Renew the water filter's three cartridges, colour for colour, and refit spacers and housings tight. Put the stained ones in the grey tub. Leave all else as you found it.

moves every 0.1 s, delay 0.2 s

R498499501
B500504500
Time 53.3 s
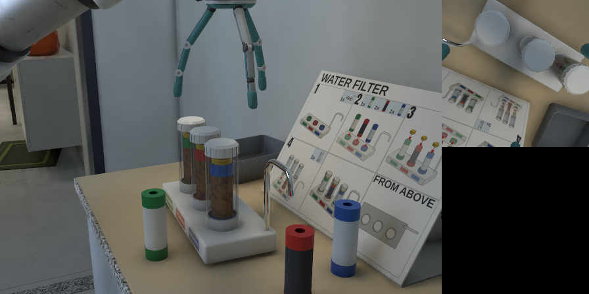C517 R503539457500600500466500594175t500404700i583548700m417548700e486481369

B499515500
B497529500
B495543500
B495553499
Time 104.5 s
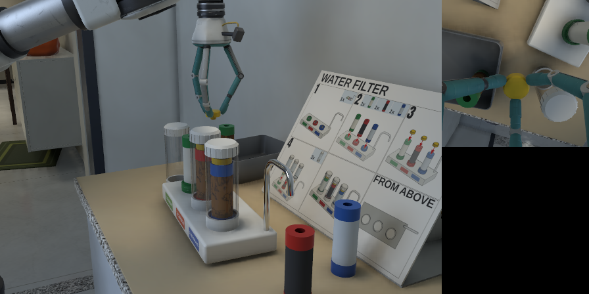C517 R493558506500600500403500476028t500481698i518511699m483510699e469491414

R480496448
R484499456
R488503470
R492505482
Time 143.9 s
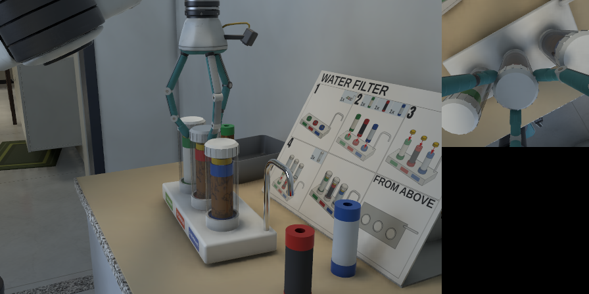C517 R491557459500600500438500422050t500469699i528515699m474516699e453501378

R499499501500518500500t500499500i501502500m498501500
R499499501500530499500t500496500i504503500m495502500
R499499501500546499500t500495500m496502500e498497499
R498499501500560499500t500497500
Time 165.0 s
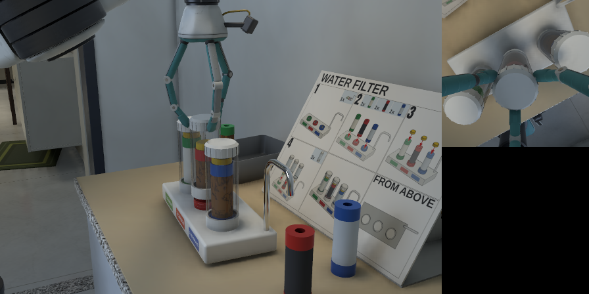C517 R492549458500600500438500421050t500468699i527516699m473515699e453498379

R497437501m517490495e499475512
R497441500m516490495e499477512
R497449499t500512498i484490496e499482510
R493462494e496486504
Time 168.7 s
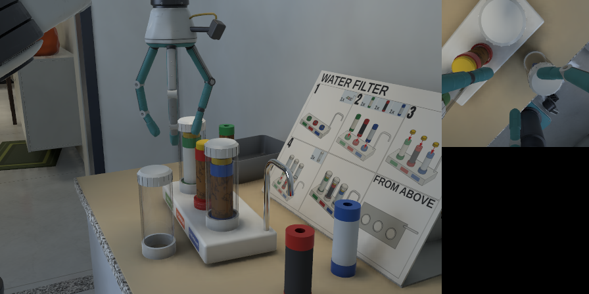C517 R483552447500600500413500450063t500462699i533519699m467519699e444502368

R520511528500512499500
R511510517500507499500
R504507507
hold
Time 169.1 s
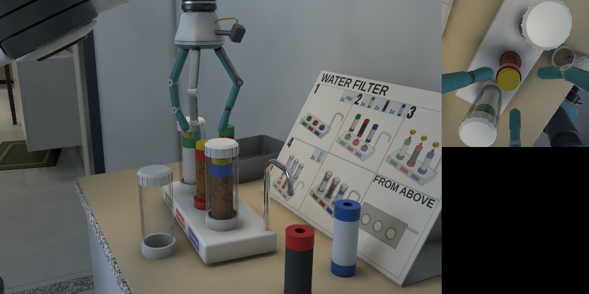C517 R491556458499600499406499466063t500462699i533519699m467519699e452499377

R499500501
hold
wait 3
R498499501
hold
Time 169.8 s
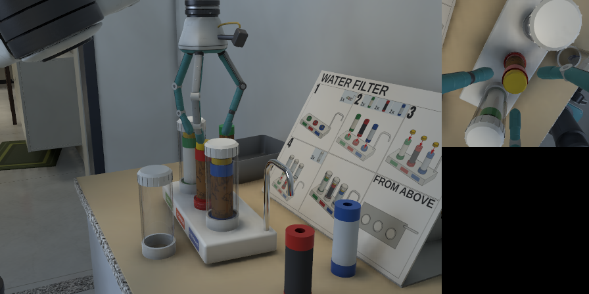C517 R492557458500600500406500466063t500462699i533519699m467519699e452500378

hold
R498507501t500504500i496498500m504498500
R498515502
R498520502500501500500t500504500i496498500m504498500e498507495
R499518501t500504500i496498500m504498500
R499513501t500504500i496498500m504498500
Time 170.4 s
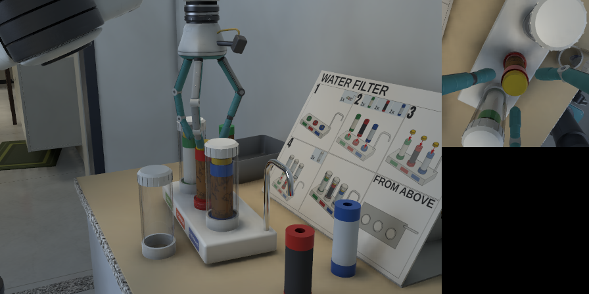C517 R491560459500600499406500466056t500465699i530517699m470517699e452501377

R499508500t500504500i496498500m504498500
Rt500504500i496498500m504498500
R499501501t500504500i496498500m504498500
R498501501t500504500i496498500m504498500
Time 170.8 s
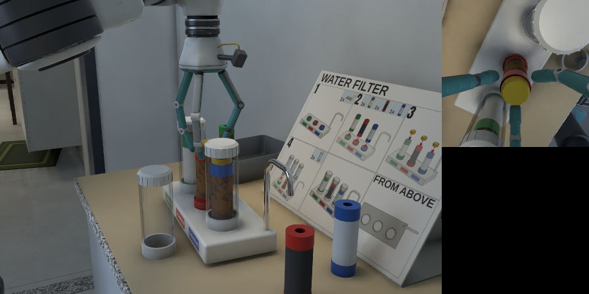C517 R492565459500600500406500467044t500471699i524514699m476514699e452502377

Rt500504500i496498500m504498500
Rt500504500i496498500m504498500
R499500501t500499500i500499500m500500501
Rt500505499i493496498m506496498
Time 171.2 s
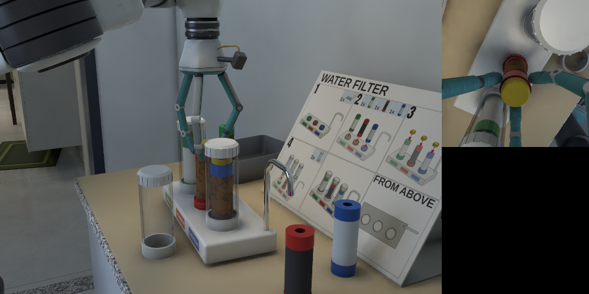C517 R491566459500600500406500467036t500475699i521513700m479512700e452502377

R499498501t500510497i487492496m513492496
R499491500t500514496i482490494m517490494
R498482500
R498472501t500510497i486491495m513493495
R500465502t500508498i489491496m511494496
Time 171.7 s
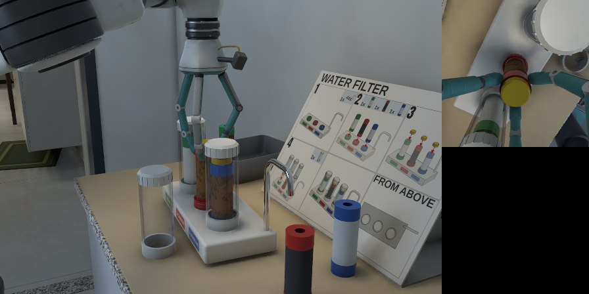C517 R492565459500600500406500467034t500477699i520513699m481511699e452502377

R506463506t500509498i487490496m512493496e502485508
R515465511t500511497i485490494m514492495e506483514
R526468521t500513497i483489494m515491495e514482526
R536471530e521482538
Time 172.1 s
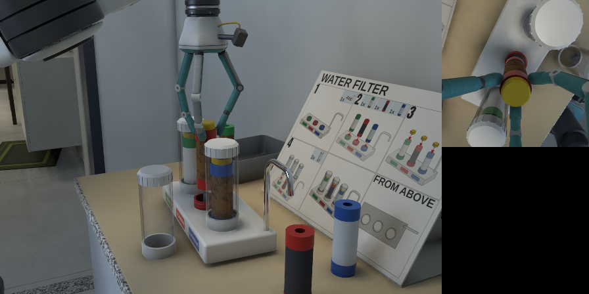C517 R493554460500600500406500467034t500476699i521512699m481511699e453497380

R541474539500501500500e524481547
R541477544
R537481549500501499500
R534484552500501499500
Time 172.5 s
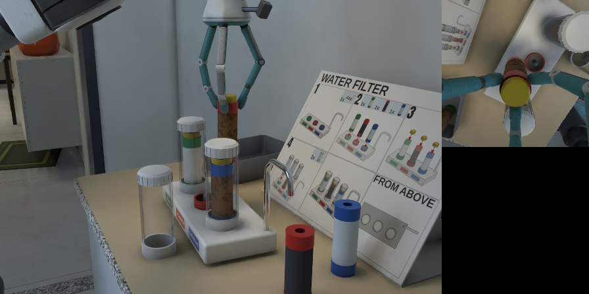C517 R506544470499600500405499468033t500476699i520512699m481511699e461490396

R530487556e518491560
R526491558500501499500e514491562
R520495560
R515500562500502499500
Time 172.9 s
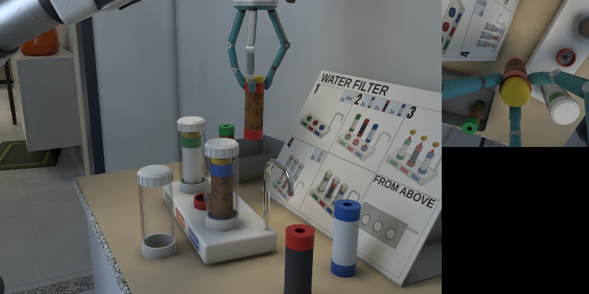C517 R517539486499600500405499469033t500476699i520512699m481511699e467487412

R510506563
R505513562e504507558
R500523558
R496532552501501498500
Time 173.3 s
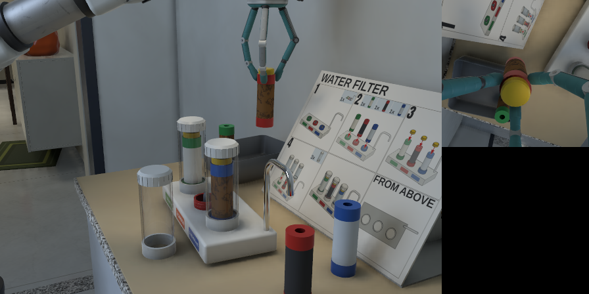C517 R524540510499600499404499470033t500476699i520512699m481511699e471486441

R495543539
R495551525501501499500e508524511
R496553512i484488494m516492494e508524502
R497550505e508523499
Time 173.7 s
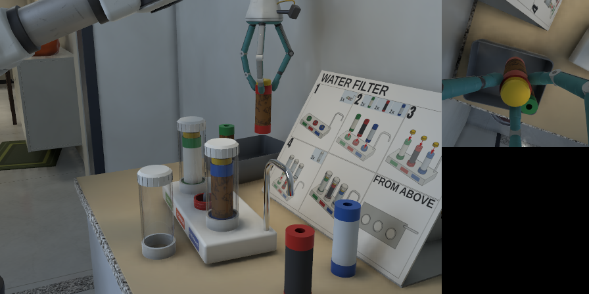C517 R524550527500600500404500471033t500476699i520512699m481511699e472490451

R498542501e507520498
R499533500
R498522500i483489494m514492495
R498514500
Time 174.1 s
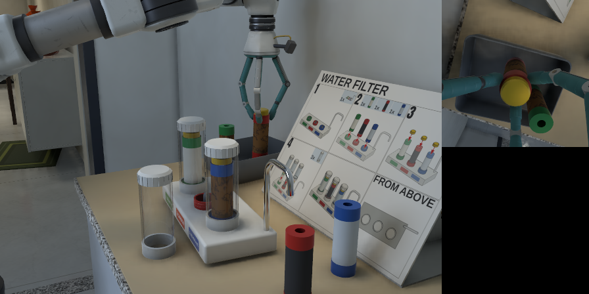C517 R523570530500600500404500472033t500476699i521512699m482511698e475499450

R498507500
hold
hold
R499500501
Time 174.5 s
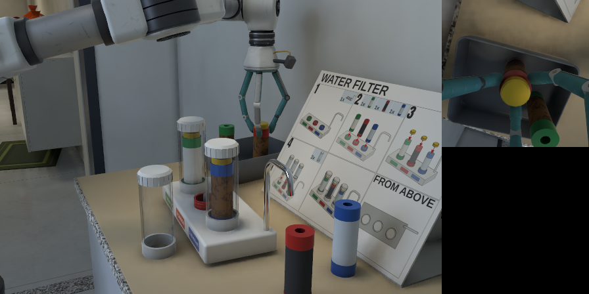C517 R523575529500600500404500472033t500476699i521512699m481511698e475501450

hold
Rt500510497i487492496m511494497
R499500500500499500500t500503499i496497499m504498499
R499500500500498500500t500499500i501500500m499500500
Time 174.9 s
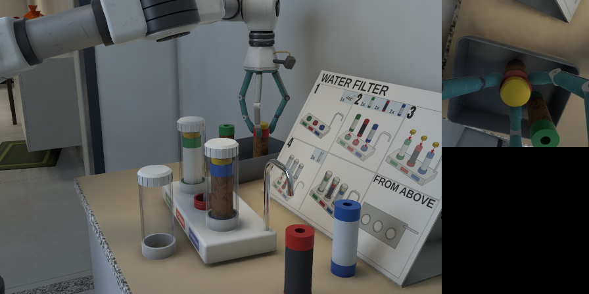C517 R523575530500600500404500472033t500476699i521512699m481511698e475501450

R499499500t500499500i501500500m499500500
R499497500499498500500t500498500i502501500m499501500
R498489501t500498500i502501500m499501500
R498479500t500494500i505502500m494503500
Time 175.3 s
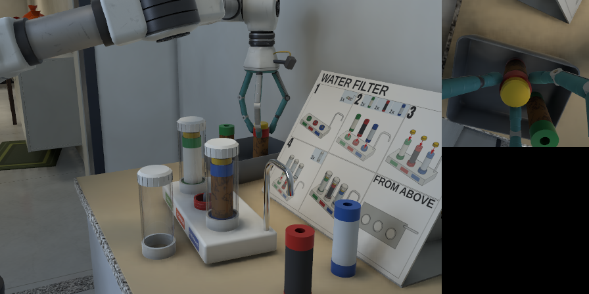C517 R523575529500600500405500470037t500474699i522513699m479512699e475501450

R495469495t500492500i507504500m492504500
R492463486500501500500m493504500
R488462470500502500500
R483464455500502500500e495479453
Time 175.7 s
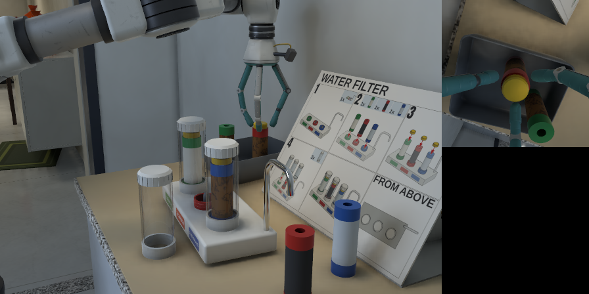C517 R523568528500600500405500469052t500467699i529516699m473516699e475497448

R481469443500502500500e492481440
R481475438500503500500e490485438
R483479436500503501500
R485483436500503501500
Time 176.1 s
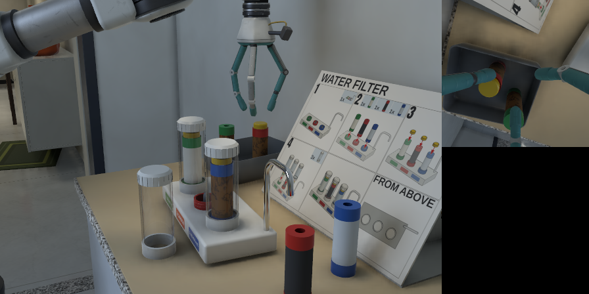C517 R518556512501600500404501471056t500465699i530517699m470517699e472490428

R488486435500504501500
R490487434499504500500e482502445
R492489433499504500500e480506446
R493491433499504500500e478508448
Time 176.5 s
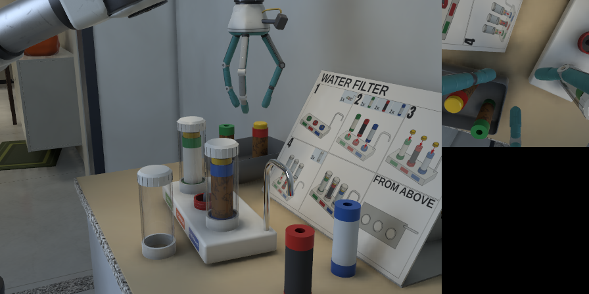C517 R513551489500600501403501476056t500465699i530517699m470517699e467490407

R495494432499504501500e477512450
R497495432499504501500e476512454
R500497432499504501500
R502498433499504500500
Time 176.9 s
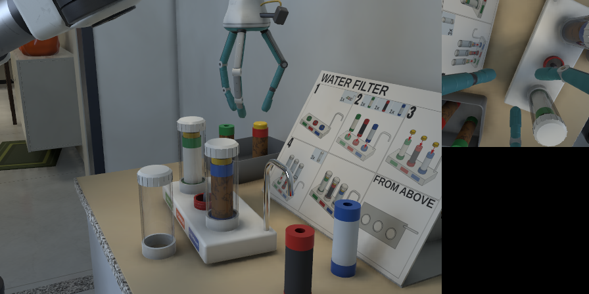C517 R511548465500600500402500481056t500465699i530517699m470517699e458493388

R504501433500504500500
R505502433500504500500
R508505433499504500500e478519471
R510508434499504500500e479516475
